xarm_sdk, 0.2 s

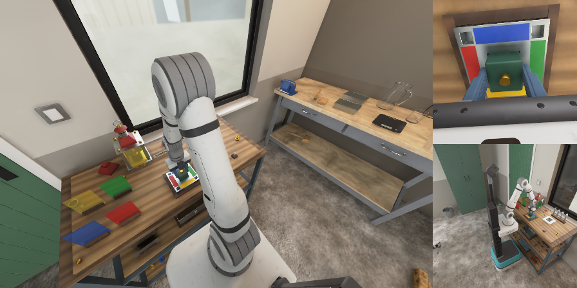R 458 16 69, -1 0 -100, 6 -100 0, 49. Base. Camera -8 105 707, 60 -39 -70, -55 -83 0
arm.set_servo_cartesian([458.1, 15.6, 69.0, -179.9, 0.5, 3.4])
arm.set_gripper_position(378)
base.move(0.0, 0.0, 0.0)

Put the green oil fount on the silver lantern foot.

arm.set_servo_cartesian([458.3, 15.6, 61.8, -179.9, 0.5, 3.4])
arm.set_gripper_position(275)
base.move(-0.2, -0.1, 0.0)
